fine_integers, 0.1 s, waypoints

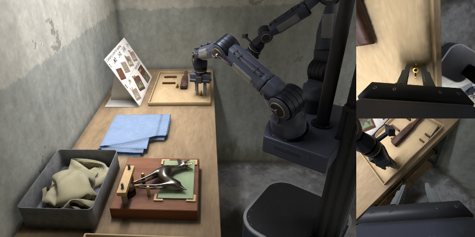R 452 -108 156, 52 10 -85, -5 -99 -15, 50. L 610 26 20, 0 0 -100, -93 -37 0, 31. Base. Camera -326 1266 731, 58 -65 -49, -76 -65 -5
45185,-10839,15602,-29021,1328,-8051,5007,61016,2591,1967,-26024,17594,-43,3082,0,0,0

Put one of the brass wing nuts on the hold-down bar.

45161,-10824,15615,-29021,1328,-8054,5007,61046,2577,2037,-26039,17556,-57,0,41,-58,0
